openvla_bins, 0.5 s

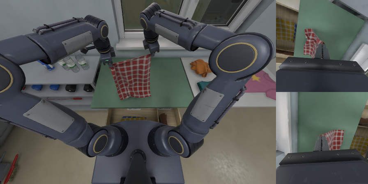R 90 -238 573, 18 24 96, 25 93 -28, 2. L -169 -166 561, -5 35 94, -25 -91 33, 2. Base. Head 0 60. Camera 1481, 0 -50 -87

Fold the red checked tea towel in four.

117 113 185 139 126 130 0 117 113 185 141 124 129 0 128 128 128 128 128
